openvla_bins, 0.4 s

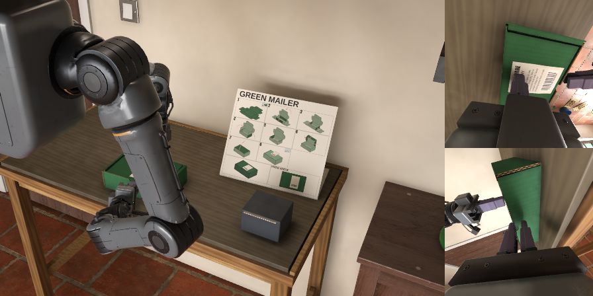R -272 123 1427, 6 -31 95, -12 94 31, 12. L -218 41 1528, -8 91 40, -41 34 -85, 0. Base. Camera 927, 2 -85 -52

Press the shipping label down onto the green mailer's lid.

130 130 134 128 128 128 33 122 135 118 128 128 128 1 128 128 128
